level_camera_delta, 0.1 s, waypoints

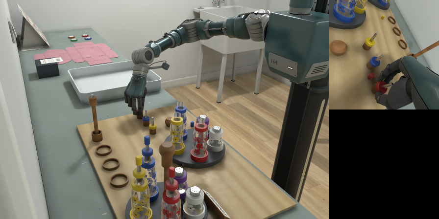R -98 574 1080, 0 100 0, -25 0 -97, 22, tips 15 26 124, 24 62 126, 6 64 125, -10 40 66, -21 40 59. Base. Camera 621, 0 47 88, 100 0 0

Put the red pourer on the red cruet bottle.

R500498500500500500484t502524493i498487496m499492496r500500497l501500497 B500500500
